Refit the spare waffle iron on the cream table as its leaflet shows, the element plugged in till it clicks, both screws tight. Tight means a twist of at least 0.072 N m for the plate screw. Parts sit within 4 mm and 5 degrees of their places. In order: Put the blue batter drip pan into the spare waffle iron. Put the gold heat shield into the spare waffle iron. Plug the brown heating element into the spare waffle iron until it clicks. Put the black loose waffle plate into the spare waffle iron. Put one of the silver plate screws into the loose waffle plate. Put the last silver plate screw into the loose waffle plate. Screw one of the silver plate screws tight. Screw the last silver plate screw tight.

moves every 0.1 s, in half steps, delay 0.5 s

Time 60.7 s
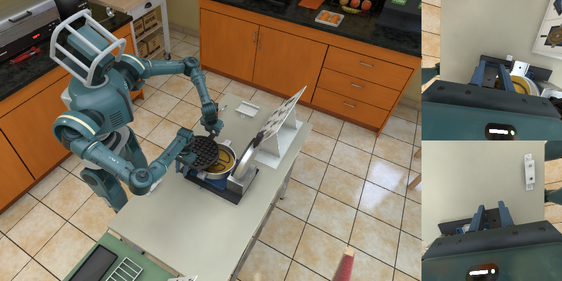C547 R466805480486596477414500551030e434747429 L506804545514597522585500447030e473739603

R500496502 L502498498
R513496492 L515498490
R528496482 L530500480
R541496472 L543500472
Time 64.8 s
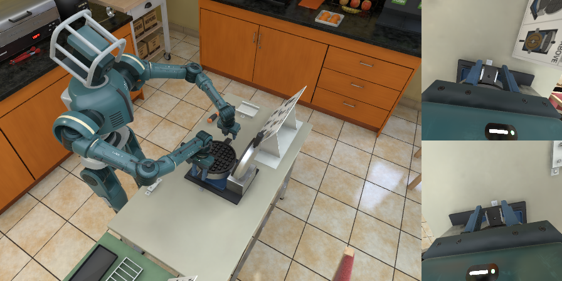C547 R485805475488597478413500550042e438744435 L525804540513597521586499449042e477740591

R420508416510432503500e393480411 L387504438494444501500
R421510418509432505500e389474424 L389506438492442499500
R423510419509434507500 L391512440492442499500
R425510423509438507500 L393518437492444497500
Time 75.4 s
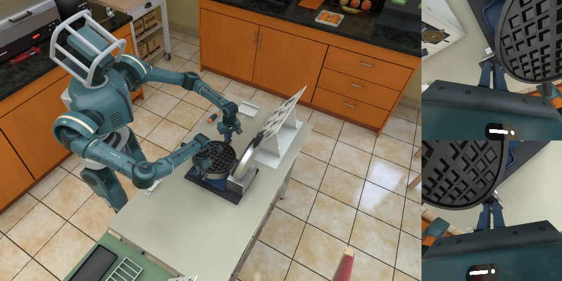C547 R490807482500600500552500414008e437741430 L522807534500600499406500466008e472754591

hold
R500504502500518500500 L502500500500520500500
R500504502500542500500e500502502 L502500500500544500500
R500504502500572500500 L500500500500572500500
R500504502500598500500 L500500500500596502500
R500504502500610500500e498508500 L500500500498608502500
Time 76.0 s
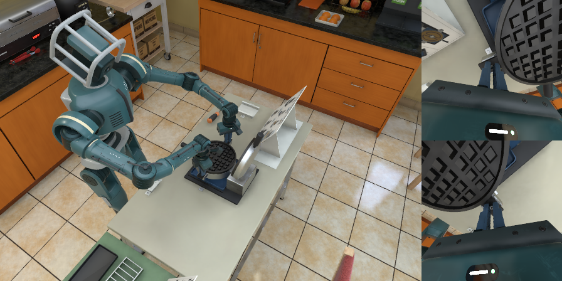C547 R490809482500600500552500414008e437742431 L522808534500600500406500466008e472754591

R500502502502612500500 L500500500498610502500
R502502502500612500500 L500500500500610502500e504484503
R502502502500612500500 L500500500500610502500
R502502502500610498500 L500500500498610502500
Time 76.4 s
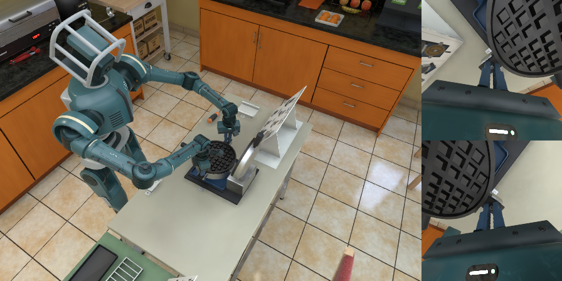C547 R490809482500600500523500403008e437742431 L522808534500600500400500498008e472753591

R502502502502610500500e498510500 L500500500499610504500
R502502502502612500500 L500500500500610502500
R502502502500612500500 L500500500500610502500e504484501
R502500502500612500500 L500500500498610502500
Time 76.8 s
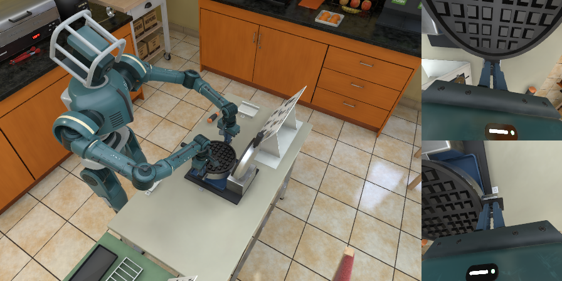C547 R490809482499600500444500417008e436744431 L522808534500600500431500572008e473751592

R504500499500612500500 L500500502498610502500
R504500499502612500500 L500498502500610502500
R504500499502610498500e496512501 L500498502500610502500
R504500499500610498500 L500498500498610502500
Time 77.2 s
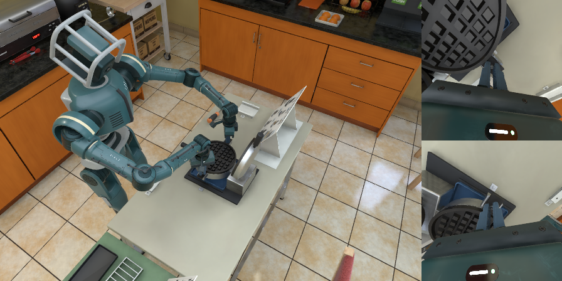C547 R490809482500600500401500486008e436746431 L522808534500600500507500600008e474749593

R504500499500612500500 L500498502498610502500
R504498499500612500500 L500498502500610500500e504486501
R504498499500612498500 L500498502500610500500
R504498499502612498500e494512501 L500498500498610502500
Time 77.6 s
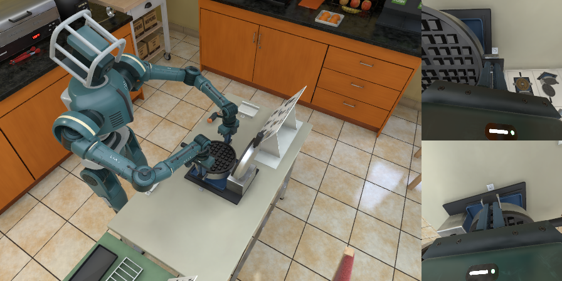C547 R490809482499600500424499565008e435750432 L522808534500600500579500562008e475747593

R504498499502610498500 L500498500498610502500
R504498499500610498500 L500498500500612502500
R504498499500612498500 L502498500500612500500
R504496499500612498500e495516505 L502498500498610502500
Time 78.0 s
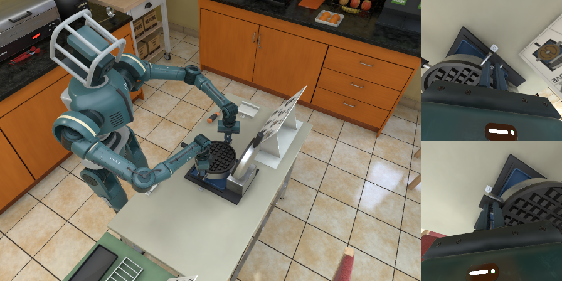C547 R490809482499600500497500600008e434753433 L522808534500600500599500483008e475745593

R502496500502612498500 L502498500498610502500e504488499
R502496500502612498500 L500498500498610500500
R502496500500604498500 L500498500498602500500
R504496499500564500500 L502498500500564500500
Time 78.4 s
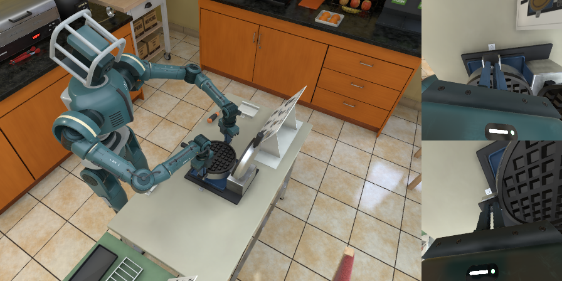C547 R490809482499600500572501569008e433756434 L522808534500600500553500415008e475743593

L502498500500522500500
R504496499500504498500
hold
hold
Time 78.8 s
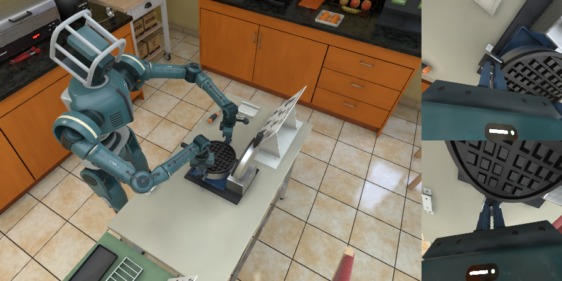C547 R490809482500600500600500492008e431761436 L522808534500600500472500404008e476742593

R500500500500500500500 L500500500
hold
hold
hold
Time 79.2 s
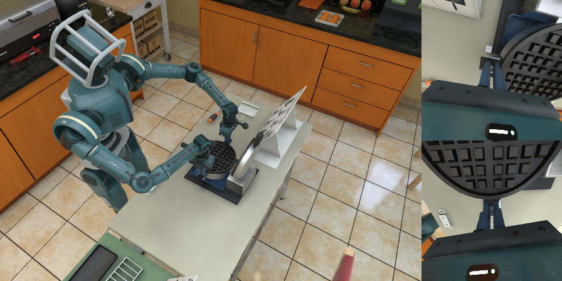C547 R490809482499600500593501464008e430763437 L522808534500600500446500416008e476741593

R502498500500478498510 L500498500500482500510
R504496499500454498506 L502498500500458500506
R502498500500428500500 L500498500500428498500
R500500500500404500500 L498500500502404498500
R500500500500392500500 L500500500502392500500
R500500500500390500500e509474489 L500500500500390500500e500502500
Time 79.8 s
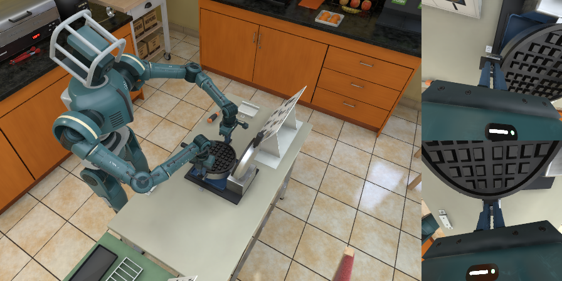C547 R490809482499600500594501466009e430763437 L522808534500600500448500414008e476741593

R500500500500392500500 L500500500502390498500
R500500502500390500500 L500500500502390498500
R500500502500390500500 L498502500500390498500
R500500500498392500500 L500500500500390498500
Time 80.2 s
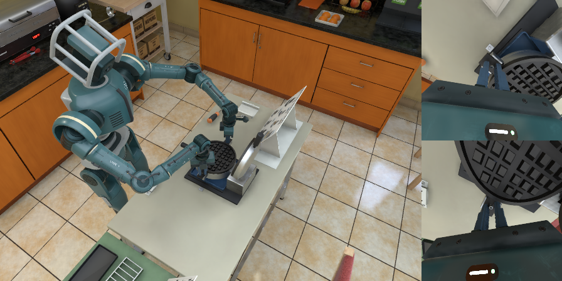C547 R490809482500600500597500525014e431760436 L522808534500600500505500400014e476743593

R500500498498390498500 L500500500502390500500e500502498
R500500500500390500500 L500500500502390500500
R498500502500390500500e507480495 L500500500502390498500
R500500502500390500500 L500500500500390498500
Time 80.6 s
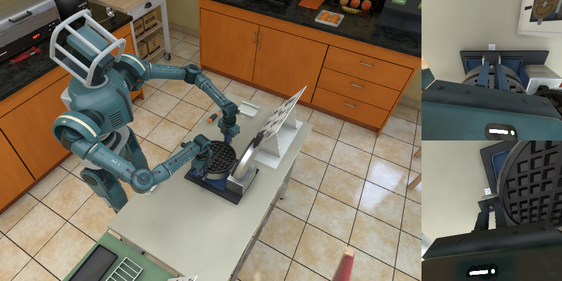C547 R490809482500600500546500589014e433756434 L522808534500600500578500437014e475744593

R500498498500390500500 L500500500500390498500
R500500498500392500500 L500500500500390500500
R500500500498392500500 L498500498500390500500e500506498
R500500500498390500500 L500502500502390498500
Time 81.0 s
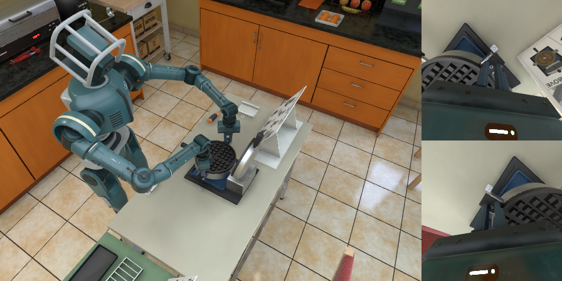C547 R490809482500600500466500594014e434752432 L522808534500600500599500515014e475745593

R500500502500390500500e504482497 L502500500502390498500
R500500500500390500500 L500500500500390500500
R500500498500390500500 L500500500500390498500
R500500500500390500500 L498502502502390498500
